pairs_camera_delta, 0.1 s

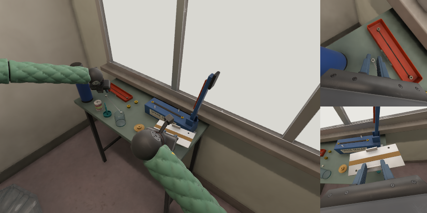R 36 115 697, 37 2 93, 88 32 -36, 39. L -355 -100 1113, -4 29 96, 100 -3 5, 19. Camera 1408, 1 -76 -65

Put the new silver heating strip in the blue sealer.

R: position x=+0 y=+0 z=+0 rotation rx=+0.1 ry=+0.1 rz=+0.0 grip=-39 | L: position x=+2 y=+7 z=+7 grip=+6
